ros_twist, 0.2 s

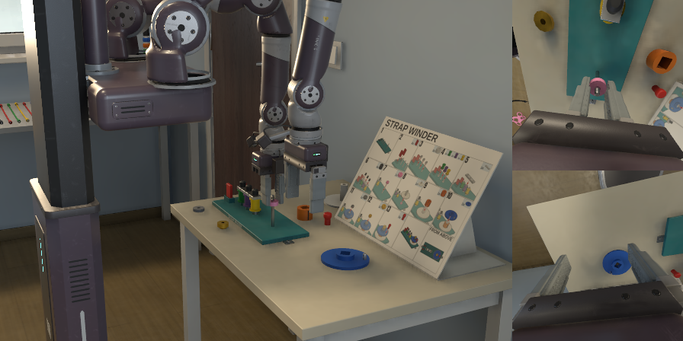R 294 -259 171, 0 0 -100, 0 100 0, 94. L 363 27 74, 0 1 -100, 100 0 0, 26. Base. Camera -362 -1446 629, 40 87 -28, 91 -42 0

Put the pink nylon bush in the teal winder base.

right_twist: {linear: {x: 0.000, y: 0.000, z: 0.000}, angular: {x: 0.00, y: 0.00, z: 0.00}}
right_gripper: {position: 0.094}
left_twist: {linear: {x: -0.001, y: -0.003, z: -0.106}, angular: {x: 0.00, y: 0.00, z: 0.00}}
left_gripper: {position: 0.016}
cmd_vel: {linear: {x: 0.000, y: 0.000}, angular: {z: 0.00}}
